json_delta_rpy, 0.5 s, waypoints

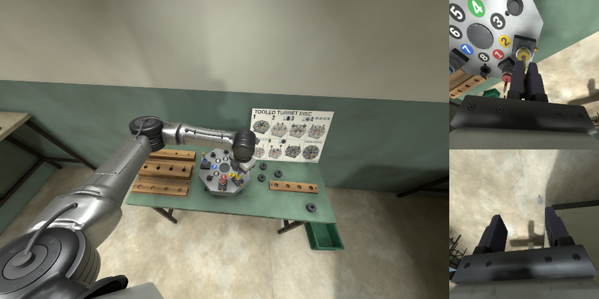R 322 -411 401, 0 0 -100, 62 -79 0, 61. L 502 197 200, 1 0 -100, -18 -98 0, 7. Base. Head 40 54. Camera 216 47 766, 46 38 -80, 64 -77 0

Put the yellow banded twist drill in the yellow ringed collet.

{"left": {"position": {"x": 0.0, "y": -0.1, "z": -15.3}, "grip": 0.23}, "head": {"pan": -0.1, "tilt": 0.0}}
